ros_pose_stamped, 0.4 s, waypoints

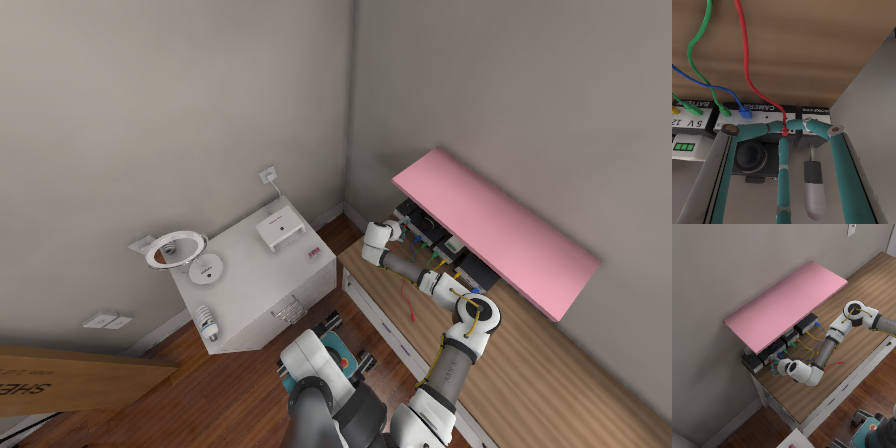R 666 201 835, 72 -3 -70, 35 88 32, 14, tips 0 -6 199, 8 6 200, -22 12 199. Base. Camera 129 47 1759, 30 35 -89, 76 -65 0
pose: {position: {x: 0.6658, y: 0.2005, z: 0.8354}, orientation: {x: 0.230, y: 0.892, z: 0.079, w: 0.381}}
gripper: {position: 0.0142}
thumb: {thumb_x: 0.0000, thumb_y: -0.0062, thumb_z: 0.1994}
index: {index_x: 0.0079, index_y: 0.0058, index_z: 0.2001}
middle: {middle_x: -0.0215, middle_y: 0.0118, middle_z: 0.1995}
base: {forward: 0.0000, left: 0.0000, turn_left: 0.000}

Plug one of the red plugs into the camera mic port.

pose: {position: {x: 0.6628, y: 0.2017, z: 0.7993}, orientation: {x: 0.240, y: 0.895, z: 0.074, w: 0.369}}
gripper: {position: 0.0000}
thumb: {thumb_x: 0.0000, thumb_y: 0.0003, thumb_z: 0.1974}
index: {index_x: 0.0015, index_y: -0.0022, index_z: 0.1972}
middle: {middle_x: -0.0208, middle_y: 0.0115, middle_z: 0.1994}
base: {forward: -0.0005, left: -0.0004, turn_left: 0.001}
